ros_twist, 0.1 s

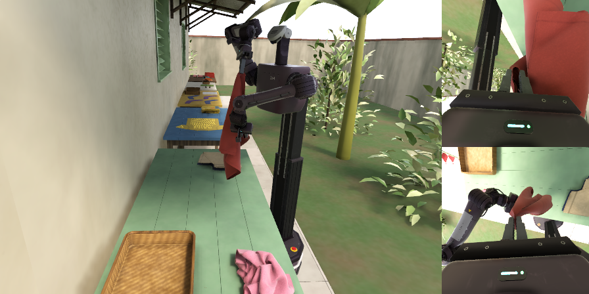R 361 29 1496, 28 24 -93, -29 -90 -33, 4. L 364 91 1163, -59 -50 -64, 65 -76 0, 16. Base. Camera 1248 1240 1625, -51 -79 -35, -85 53 3

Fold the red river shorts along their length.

right_twist: {linear: {x: 0.000, y: 0.000, z: 0.000}, angular: {x: 0.00, y: 0.00, z: 0.00}}
right_gripper: {position: 0.000}
left_twist: {linear: {x: 0.000, y: 0.000, z: 0.000}, angular: {x: 0.00, y: 0.00, z: 0.00}}
left_gripper: {position: 0.009}
cmd_vel: {linear: {x: 0.000, y: 0.000}, angular: {z: 0.00}}
